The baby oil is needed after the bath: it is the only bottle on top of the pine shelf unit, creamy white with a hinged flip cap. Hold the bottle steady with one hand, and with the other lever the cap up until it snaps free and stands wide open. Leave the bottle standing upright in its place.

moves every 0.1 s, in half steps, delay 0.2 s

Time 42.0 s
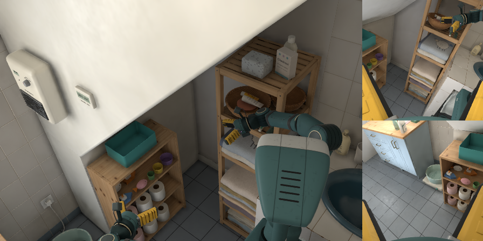C543 R516802550408539496498506600087e603752485 L436769431533523591594490468087e502755367

hold
R500496500 L500496500
R500484500e500484500 L500484500e500484500
R500466500e500466500 L500466500e500466500
R500452500e500456500 L500452500e500456500
R500448500e502456497 L500448500e500456500
R500450500e501458498 L500450500e500458500
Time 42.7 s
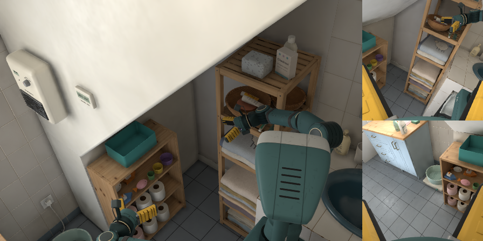C543 R516797550408539496498506600087e603749485 L436764431533523591594490468087e502752367

R500456500e500458500 L500458500e500458500
R500458500e500458500 L500458500e500458500
R500460500e500458500 L500460500e500458500
R500462500e500458500 L500460500e500458500
R500460500e499456502 L500460500e500456500
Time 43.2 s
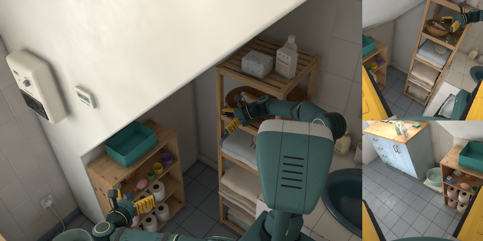C543 R516784550408539496498506600087e603738485 L436752431533523591594490468087e502740367

R500468500e498456503 L500468500e500456500
R500484500e498470503 L500484500e500470500
hold
hold
hold
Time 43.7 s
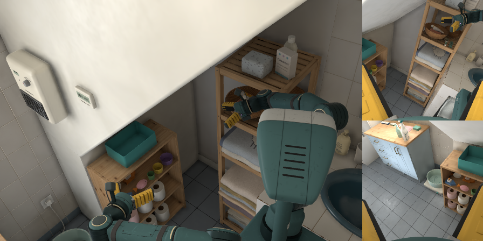C543 R516777550408539496498506600087e603727485 L436745430533523591594490468087e502730367

hold
R500496500502506501500
R502496501502514504500
R503494500504524505500
R504492501504532505497
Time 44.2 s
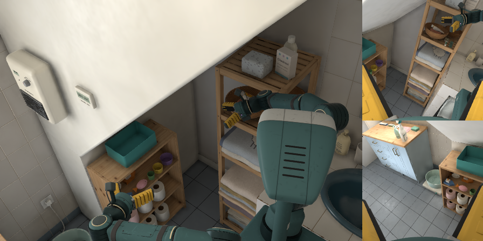C543 R516777550408538499501505600087e603727485 L436745431533523591594490468087e502730367

R508490503505536506500
R511490505504538508495
R515488510504538508500
R516484512503538507500
R521480512504538505500
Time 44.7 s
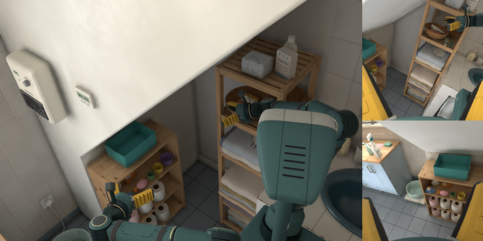C543 R518775551410532528530502595082e608728475 L436745431533523591594490468087e502730367

R525478513504538505496
R532474518503538507500
R535472520501538506497
R540466523502538504500
R541462525500538503497
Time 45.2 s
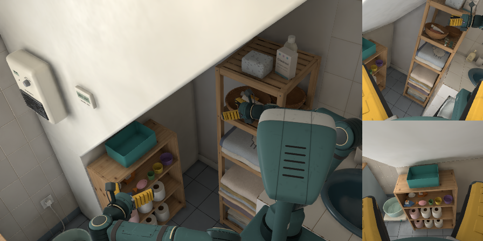C543 R525769555423527558560503580077e613729466 L436745431533523591594490468087e502730367

R547456526500538503500
R555452529500538503497
R558448532499538502500
R562444534499538502497
R565438536498540499500
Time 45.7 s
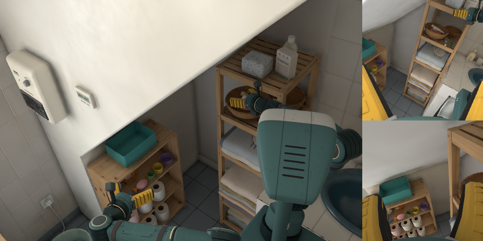C543 R537758562446525580583504555072e604728451 L436745430533523591594490468087e502730367

R568438536498538499496
R571434538497538498500
R575434543498538496496
R577434547496540495500
R576434549496538495497
